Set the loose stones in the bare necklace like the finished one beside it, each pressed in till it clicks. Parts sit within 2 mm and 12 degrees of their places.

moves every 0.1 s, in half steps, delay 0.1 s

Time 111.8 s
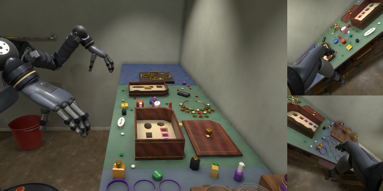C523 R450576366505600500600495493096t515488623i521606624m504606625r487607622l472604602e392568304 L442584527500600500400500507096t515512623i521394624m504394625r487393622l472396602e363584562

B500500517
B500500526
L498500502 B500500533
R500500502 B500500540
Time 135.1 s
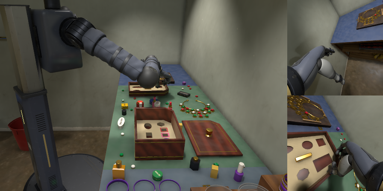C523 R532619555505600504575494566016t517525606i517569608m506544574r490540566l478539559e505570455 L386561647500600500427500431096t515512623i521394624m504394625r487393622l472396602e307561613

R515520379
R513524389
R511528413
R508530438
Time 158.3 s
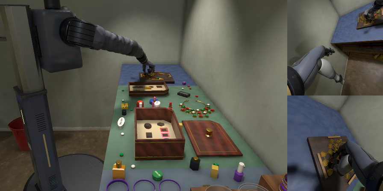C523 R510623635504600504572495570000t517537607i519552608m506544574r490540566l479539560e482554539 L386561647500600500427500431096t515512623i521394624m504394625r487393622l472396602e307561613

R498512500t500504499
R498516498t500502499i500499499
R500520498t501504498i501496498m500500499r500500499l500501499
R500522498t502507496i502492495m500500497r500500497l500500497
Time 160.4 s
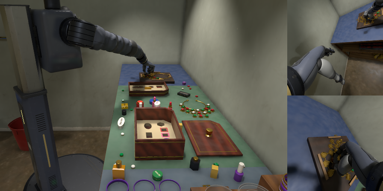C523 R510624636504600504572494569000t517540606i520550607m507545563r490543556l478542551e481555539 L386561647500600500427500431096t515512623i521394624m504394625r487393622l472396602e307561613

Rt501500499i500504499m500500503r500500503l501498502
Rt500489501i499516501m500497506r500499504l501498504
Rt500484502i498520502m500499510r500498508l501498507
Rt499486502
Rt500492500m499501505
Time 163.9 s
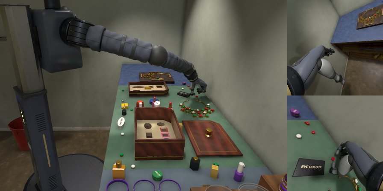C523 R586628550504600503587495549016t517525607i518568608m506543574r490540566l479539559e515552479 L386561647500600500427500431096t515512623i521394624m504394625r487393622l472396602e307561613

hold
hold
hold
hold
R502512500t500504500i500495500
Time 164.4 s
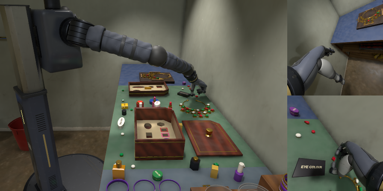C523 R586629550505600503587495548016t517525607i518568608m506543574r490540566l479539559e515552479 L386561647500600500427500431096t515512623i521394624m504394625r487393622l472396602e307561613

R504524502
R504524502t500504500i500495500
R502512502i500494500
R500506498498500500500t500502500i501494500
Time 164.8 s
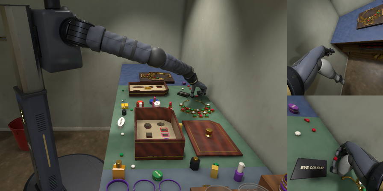C523 R587632550505600503587495548009t517529606i518563608m506543574r490540566l479539559e514554481 L386561647500600500427500431096t515512623i521394624m504394625r487393622l472396602e307561613

Rt501502500i501494499
Rt501503500i501494499
Rt500504500i500495500
Rt500501500i500499499m500500499
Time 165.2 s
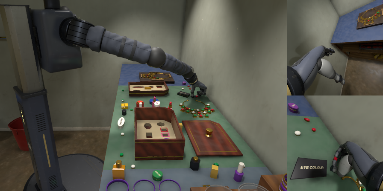C523 R587632550505600502587495548004t518531606i519557608m506543574r490540566l479539559e514555482 L386561647500600500427500431096t515512623i521394624m504394625r487393622l472396602e307561613

Rt500503498i500497497m500500497r500500498l500500498
Ri501497497r500500497l501500497
Rt500504498i501495498m500500497r500500497
R500502500t500503499m500500497r500500497l501501497
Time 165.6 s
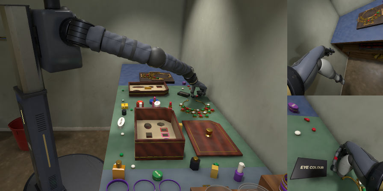C523 R587632550505600502587495548002t518533605i519557607m507544572r490540564l479539557e514555482 L386561647500600500427500431096t515512623i521394624m504394625r487393622l472396602e307561613

R498492500m500500497r500500497
R498480500m500500497r500500497l500500498
R496462504m500500497r500500497l500500498
R492450508500498500500
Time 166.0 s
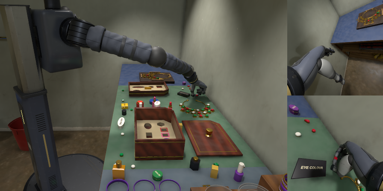C523 R586630550505600502587495548002t518534606i519557608m507544568r490540560l479540554e515554481 L386561647500600500427500431096t515512623i521394624m504394625r487393622l472396602e307561613

R483438517500496500500m500500497r500501498l500501498
R472436526500496500500
R455438545500494500500e508466496
R438444560500490500500m500501498r499501499l500501499e506468504
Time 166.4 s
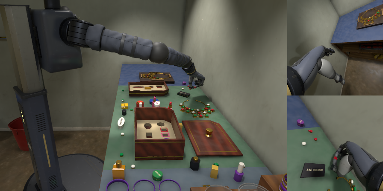C523 R582617555505600502586495550002t518534606i519557608m507544565r490541558l479541552e516548477 L386561647500600500427500431096t515512623i521394624m504394625r487393622l472396602e307561613

R423458576500488502500e503482520
R415472583500486502500e500492532
R411488587500486500500r500501499e498498542
R409498589500486500500e495502552
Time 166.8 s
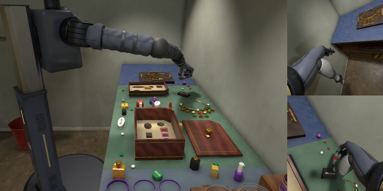C523 R565609571504600503581495558002t518534606i519557608m507545563r490541557l478542552e517544480 L386561647500600500427500431096t515512623i521394624m504394625r487393622l472396602e307561613

R409508589500486500500e491510558
R411514589500486500500e486512563
R411522587500486502500e482516569
R413526587500486502500e476518571
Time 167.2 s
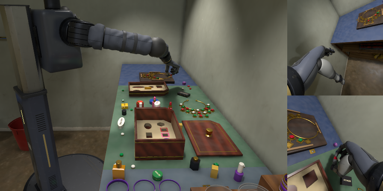C523 R546611590504600503575495566002t518534606i519557608m507545563r490542556l478542551e515545492 L386561647500600500427500431096t515512623i521394624m504394625r487393622l472396602e307561613

R413530587500486500500e470522574
R415532583500488498500e464526574
R426532572500488500500e464522564
R438530558502490500500e469516554
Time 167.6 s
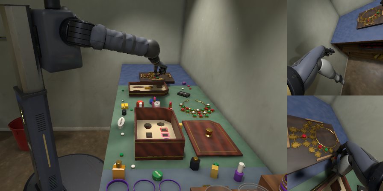C523 R527617608504600503568495573002t518534606i519557608m507545563r490542556l478542551e509549508 L386561647500600500427500431096t515512623i521394624m504394625r487393622l472396602e307561613

R460524540502494500500e476514537
R475518525
R489516511500498500500
R496516502
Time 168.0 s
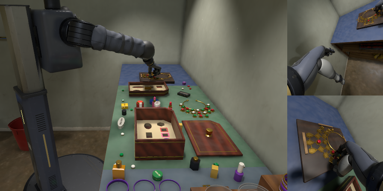C523 R520622616503600504565495576002t518534606i519557608m507545563r490542556l478542551e503553517 L386561647500600500427500431096t515512623i521394624m504394625r487393622l472396602e307561613

R500512498
R502506498
R502502500
hold
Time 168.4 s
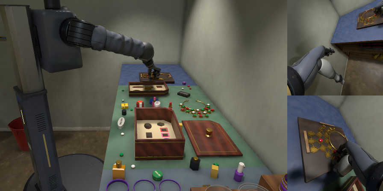C523 R519625616503600504565495576002t518534606i519557608m507545563r490542556l478542551e502554518 L386561647500600500427500431096t515512623i521394624m504394625r487393622l472396602e307561613

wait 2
Rt500501499i500497499
R502500498t500499500i500499500
R504498498t500498500i500501500
R502496500t500497501i500503500
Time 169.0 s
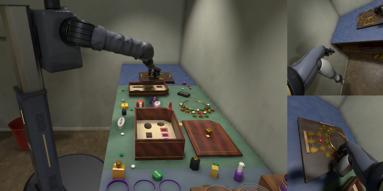C523 R520625616503600504565495576003t518533606i518557609m507545563r490542556l478542551e502554518 L386561647500600500427500431096t515512623i521394624m504394625r487393622l472396602e307561613

R502492500t500496500i500504500
R500488498t500496500i499506499m500499503r500499502l500499501
Rt500499499m500500506l500499504
Rm500500506r500499506l500499503
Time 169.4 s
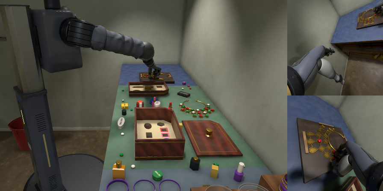C523 R520623616503600503565495576010t517529607i518562608m507544564r490542557l478541552e503554517 L386561647500600500427500431096t515512623i521394624m504394625r487393622l472396602e307561613

R500500500t500501500m500500506r500499504l501498503
Rm500499505l501498503
Rt500504500i501496500m500499505r500500505l501499505
Rt500505500i501495500r500500504
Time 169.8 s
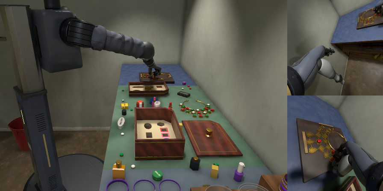C523 R520623616503600503565495576010t518529606i517565608m507544572r490540562l479539556e503553517 L386561647500600500427500431096t515512623i521394624m504394625r487393622l472396602e307561613

R498500500502500500500i501495500
Ri500495500
Rt500501500i500495500
Rt500502500i500495500
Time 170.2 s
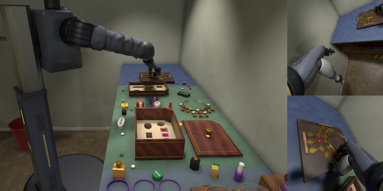C523 R520623616503600504565495576002t518534606i518559608m507543575r490540566l479539560e503554517 L386561647500600500427500431096t515512623i521394624m504394625r487393622l472396602e307561613

Rt500503500i501495500
R500502500t500503500i501495500
Rt500503500
R500506500t500503500
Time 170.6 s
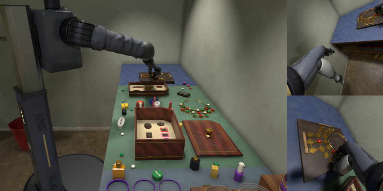C523 R520623616503600504565495576000t518537607i519553608m507543575r490540566l479539560e503554517 L386561647500600500427500431096t515512623i521394624m504394625r487393622l472396602e307561613

R500512498t500504500
R500516498t500504500
R500520498t500504500
R500524498t501501499i500498499m500500499
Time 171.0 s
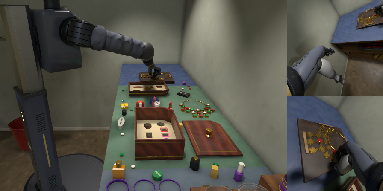C523 R520623616504600505565494576000t517540606i520551608m507543575r490540566l479539560e502554517 L385560647500600500427500431096t515512623i521394624m504394625r487393622l472396602e307561613

R502526498t501505497i501493496m500500497r500501498l500500498
R502526496t502509495i502489494r500500497l501500497
Rt502510495m500500497r500500497
Rm500500497r500500497l501500497
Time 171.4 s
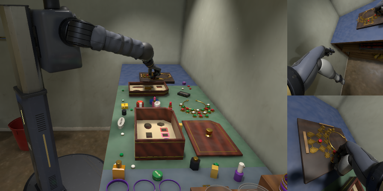C523 R520624616504600505565493576000t517540604i519551606m507543572r490541564l479539558e502555517 L385560647500600500427500431096t515512623i521394624m504394625r487393622l472396602e307561613

Rm500500497r500500497
R502520496
R502502496t502505498i501496497m499500500r499500500
R500484496t501495501i499508500m499500502r500500502l500500503
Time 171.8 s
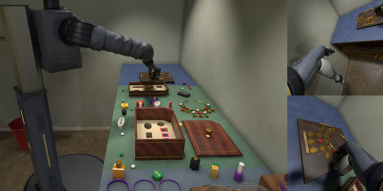C523 R520624616504600505565494576000t517540605i519551607m507543569r490540561l479539555e502555517 L385561647500600500427500431096t515512623i521394624m504394625r487393622l472396602e307561613

R502476498t500487502i498516501
R500474500t500486502i498516502m500500502r500500502l500500503
R500484498m500500502r500500502
Rt500496500m500500503r500500502l500500501
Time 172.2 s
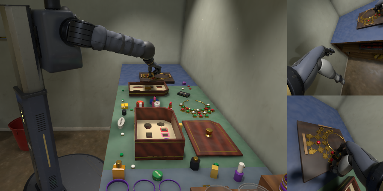C523 R520620616503600505565494576012t517528606i518567608m506543571r490540563l479539558e503553516 L386561647500600500427500431096t515512623i521394624m504394625r487393622l472396602e307561613

Rr500500502l500500501
R500502500
hold
R498500500e496514498
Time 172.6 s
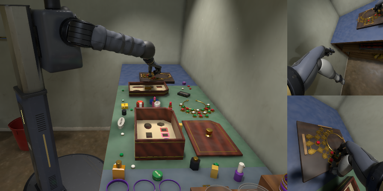C523 R520620616503600504565495576015t517526606i517568608m506543574r490540566l479539559e504553516 L386561647500600500427500431096t515512623i521394624m504394625r487393622l472396602e307561613

Re490536493
Re486548491
Re483550491
Re480548495
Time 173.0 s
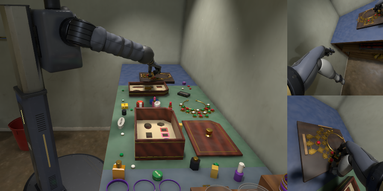C523 R520620616503600504565495576015t517526606i517568608m506543574r490540566l479539560e502559515 L386561647500600500427500431096t515512623i521394624m504394625r487393622l472396602e307561613

Re476548497
Re474548498
Re470546500
Re468542504
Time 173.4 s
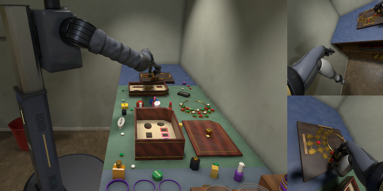C523 R520620616503600504565495576015t517526606i517568608m506543574r490540566l479539560e497569514 L386561647500600500427500431096t515512623i521394624m504394625r487393622l472396602e307561613

Re464540506
Re461540508
Re459538512
Re461530512
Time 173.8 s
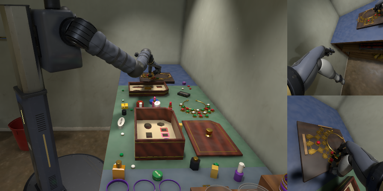C523 R520620616503600504565495576015t517526606i517568608m506543574r490540566l479539560e490578515 L386561647500600500427500431096t515512623i521394624m504394625r487393622l472396602e307561613

hold
hold
hold
R502488496
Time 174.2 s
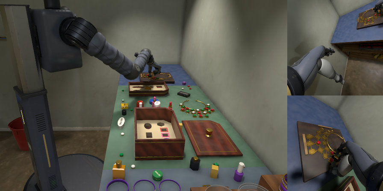C523 R520620616503600504565495576015t517526606i517568608m506543574r490540566l479539560e485581517 L386561647500600500427500431096t515512623i521394624m504394625r487393622l472396602e307561613

R506474492
R521460477500504500500
R540452460498508500500
R572450442500510500500
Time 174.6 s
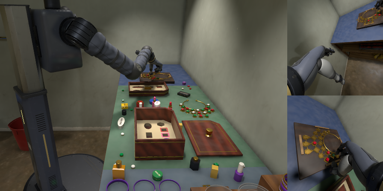C523 R523614612504600504566495575015t517526606i517568608m506543574r490540566l479539560e487581515 L386561647500600500427500431096t515512623i521394624m504394625r487393622l472396602e307561613

R596454430500512500500
R601462418500516500500
R594468409500516500500
R580476403500516500500
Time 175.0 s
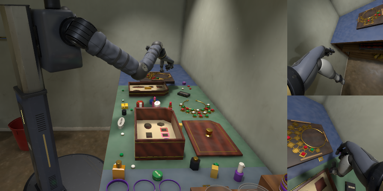C523 R542605597504600504573495568015t517526606i517568608m506543574r490540566l479539560e495578507 L386561647500600500427500431096t515512623i521394624m504394625r487393622l472396602e307561613

R572480398500516500500
R562486395498516500500
R556488393498518500500
R548490393500518500500
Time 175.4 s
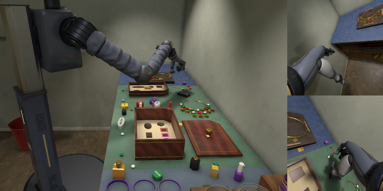C523 R557601575505600503581495559015t517526606i517568608m506543574r490540566l479539560e500578492 L386561647500600500427500431096t515512623i521394624m504394625r487393622l472396602e307561613

R545492390500516500500
R537494386500516500500
R531496384500516500500
R527498383498516500500e499494412
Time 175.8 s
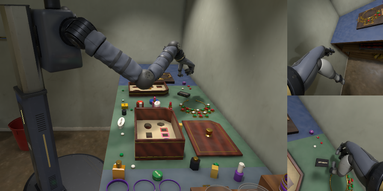C523 R566599551505600503587494548015t517526606i517568608m506543574r490540566l479539560e502579476 L386561647500600500427500431096t515512623i521394624m504394625r487393622l472396602e307561613

R523498383498516502500
R519498381500518502500
R517500381500518500500
R515504381500516500500
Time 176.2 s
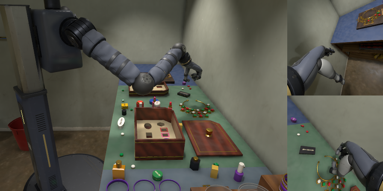C523 R571599526505600502593495537015t517526606i517568608m506543574r490540566l479539560e501578457 L386561647500600500427500431096t515512623i521394624m504394625r487393622l472396602e307561613

R511504378500516500500
R509506378500516500500
R509506378498516500500
R509508378498518502500
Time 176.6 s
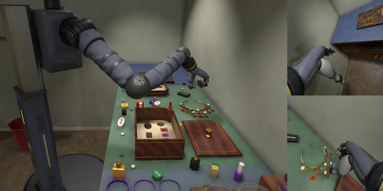C523 R573600500506600502596494526015t517526606i517568608m506543574r490540566l479539560e495574438 L386561647500600500427500431096t515512623i521394624m504394625r487393622l472396602e307561613

R509508378500518502500
R509510378500516500500
R509512378498516500500
R509514378498516500500
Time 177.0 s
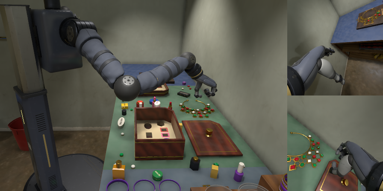C523 R575602474505600501599495513015t517526606i517568608m506543574r490540566l479539560e486570424 L386561647500600500427500431096t515512623i521394624m504394625r487393622l472396602e307561613

R511516380498516500500
R511520380500518500500
R515520381500518500500
R517522383498516500500
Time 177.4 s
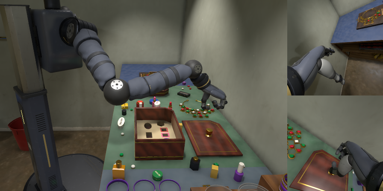C523 R578605448505600501600495501015t517526606i517568608m506543574r490540566l479539560e478571418 L386561647500600500427500431096t515512623i521394624m504394625r487393622l472396602e307561613

R519524385498516500500
R521528385498516500500
R523532387498516500500
R524534391498516500500
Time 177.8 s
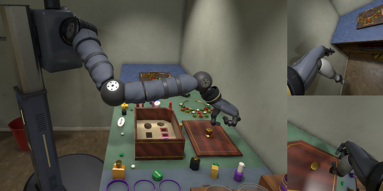C523 R582611423505600499599495490015t517526606i517568608m506543574r490540566l479539560e476571416 L386561647500600500427500431096t515512623i521394624m504394625r487393622l472396602e307561613

R526540395500516500500
R526548405500514500500
R525552419498512498500
R520550441498510498500
